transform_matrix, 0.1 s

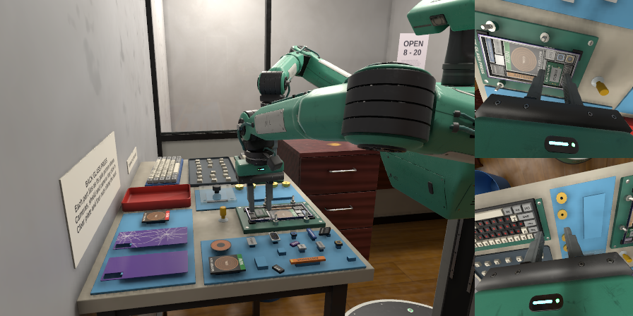R 459 -236 117, 0 0 -100, -2 100 0, 36. L 539 -11 36, -4 -4 -100, 100 2 -4, 32. Base. Camera 692 735 377, -12 -95 -27, -99 13 -1
right matrix: -1.000 -0.021 -0.001 0.459 -0.021 1.000 0.003 -0.236 0.001 0.003 -1.000 0.117; gripper: 0.036
left matrix: -0.025 0.999 -0.040 0.539 0.999 0.024 -0.040 -0.011 -0.039 -0.041 -0.998 0.036; gripper: 0.032
base: 0.000 0.000 0.000

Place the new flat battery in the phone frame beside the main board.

right matrix: -1.000 -0.020 -0.001 0.459 -0.020 1.000 0.002 -0.236 0.000 0.002 -1.000 0.117
left matrix: -0.025 0.999 -0.038 0.541 0.999 0.023 -0.041 -0.009 -0.040 -0.039 -0.998 0.051
